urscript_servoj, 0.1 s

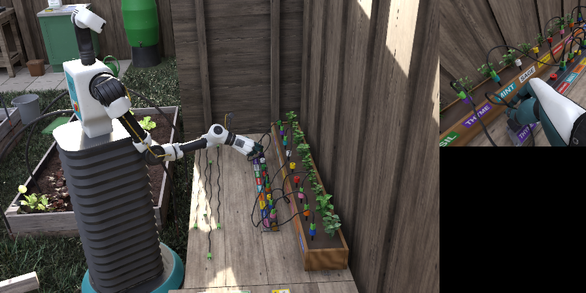R joints 18 4 73 -47 -42 128, 624 -340 87, 85 8 -52, 10 -99 0, 0, tips 16 37 124, 16 53 126, 6 44 67, -10 40 59, -21 40 54. Torso joints 420. Base. Camera -424 -1849 1066, 43 77 -47, 86 -51 -6
servoj([0.3102, 0.0698, 1.2720, -0.8224, -0.7274, 2.2352])
rq_move(255)
set_thumb([0.016, 0.037, 0.124])
set_index([0.016, 0.053, 0.126])
set_middle([0.006, 0.044, 0.067])
set_ring([-0.010, 0.040, 0.059])
set_little([-0.021, 0.040, 0.054])
set_torso([0.420])
set_base([0.000, 0.000, 0.0000])

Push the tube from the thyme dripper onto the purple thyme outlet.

servoj([0.3086, 0.0718, 1.2419, -0.8352, -0.7124, 2.2584])
set_thumb([0.017, 0.058, 0.116])
set_index([0.021, 0.032, 0.116])
set_middle([0.006, 0.044, 0.064])
set_ring([-0.010, 0.041, 0.057])
set_little([-0.021, 0.041, 0.052])
set_base([0.000, 0.000, 0.0001])
